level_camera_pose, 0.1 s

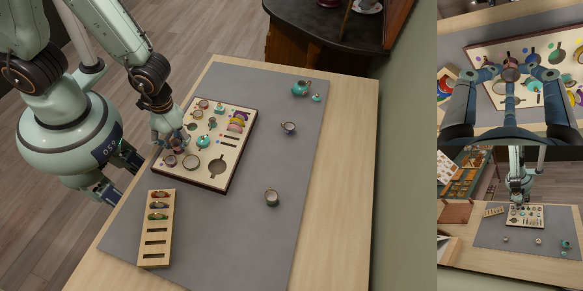R -181 602 469, 0 100 1, 88 0 48, 31, tips 0 -22 146, 20 12 146, -21 12 146. Base. Camera 682, -7 80 60, 100 8 0
R455650367500600501588500548031t500500500i500500500m500500500 B500500500

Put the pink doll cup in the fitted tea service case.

R455652367500600501588500547015t500507497i492495497m509495496
